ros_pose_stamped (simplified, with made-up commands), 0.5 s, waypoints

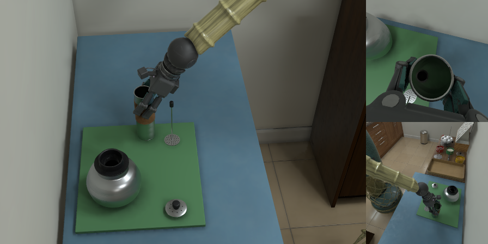R 982 -142 147, 51 4 -86, 8 -100 1, 59. Camera 740 1063 1317, 7 -70 -71, -99 -10 0
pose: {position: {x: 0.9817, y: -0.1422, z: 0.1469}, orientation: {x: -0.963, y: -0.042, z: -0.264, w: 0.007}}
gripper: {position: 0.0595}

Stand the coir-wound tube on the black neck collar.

pose: {position: {x: 1.0012, y: -0.0635, z: 0.2728}, orientation: {x: -0.962, y: -0.071, z: -0.265, w: 0.020}}
gripper: {position: 0.0523}
